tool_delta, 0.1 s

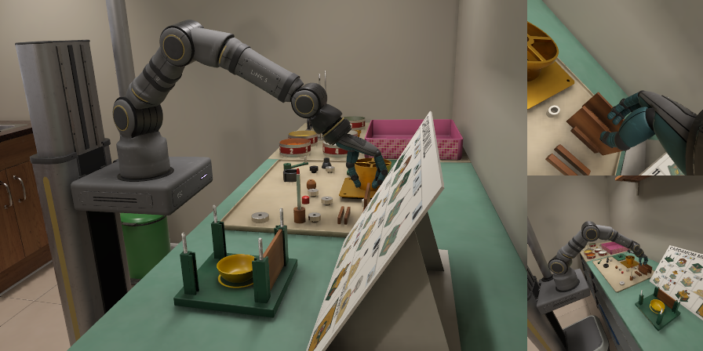R 205 312 943, 6 100 -2, 96 -6 -27, 22, tips 13 22 104, 20 56 106, 6 57 106. Base. Camera 1203, -2 29 96, 100 6 0

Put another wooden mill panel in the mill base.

R499499524i500500500m500501500 B500500500
